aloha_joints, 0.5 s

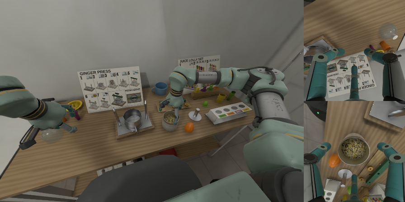R joints 95 51 -98 115 -121 101 -138, 448 -245 127, 0 0 -100, 99 -16 0, 125, tips 0 -71 147, 61 35 147, -61 35 147. L joints 144 43 -145 134 -111 63 163, 439 250 231, 37 3 -93, -16 99 -3, 56, tips 0 36 147, 31 -18 146, -31 -18 147. Torso joints 402. Base. Head -16 43. Camera 105 -23 592, 70 -20 -69, -27 -96 0
[2.520, 0.746, -2.531, 2.339, -1.940, 1.092, 2.851, 0.39, 0.000, 0.036, 0.147, 0.031, -0.018, 0.146, -0.031, -0.018, 0.147, 1.650, 0.886, -1.719, 1.999, -2.108, 1.766, -2.417, 0.88, 0.000, -0.071, 0.147, 0.061, 0.035, 0.147, -0.061, 0.035, 0.147, 0.402, 0.000, 0.000, 0.000, -0.278, 0.753]

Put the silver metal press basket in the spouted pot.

[2.520, 0.746, -2.531, 2.339, -1.940, 1.092, 2.850, 0.39, 0.000, 0.036, 0.147, 0.031, -0.018, 0.147, -0.032, -0.018, 0.147, 1.585, 0.871, -1.739, 1.985, -2.150, 1.713, -2.385, 0.70, 0.000, -0.057, 0.148, 0.045, 0.026, 0.149, -0.045, 0.026, 0.148, 0.402, 0.000, 0.000, 0.000, -0.280, 0.753]
